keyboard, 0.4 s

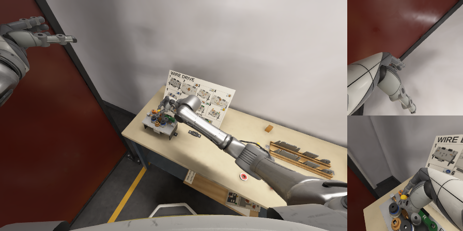R -82 624 533, -69 72 -11, -14 2 99, 5, tips 16 34 134, 18 62 135, 7 48 68, -12 47 60. L -315 147 405, 51 10 85, 85 7 -52, 104, tips 9 10 133, 25 -112 135, 6 -113 135, -11 -113 131. Base. Camera 781, 0 78 62, 100 0 0

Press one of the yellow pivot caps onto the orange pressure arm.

R> a38 f17 w34 q8 x5
